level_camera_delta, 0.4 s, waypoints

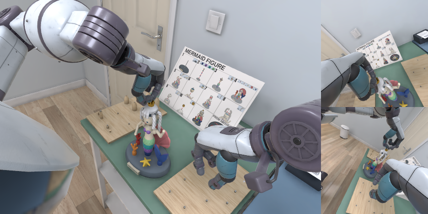R 138 387 267, 1 100 -2, -52 2 85, 7, tips 21 38 153, 23 78 155, 8 54 93. L -4 339 481, 7 99 8, -55 11 -83, 0, tips 24 -48 134, 28 -66 136, 9 -54 93. Camera 609, 5 60 80, 100 -8 0

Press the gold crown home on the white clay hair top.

R500500500500500500501t500500500i500501500m500500500 L500509500t501495497i501506497m500500494
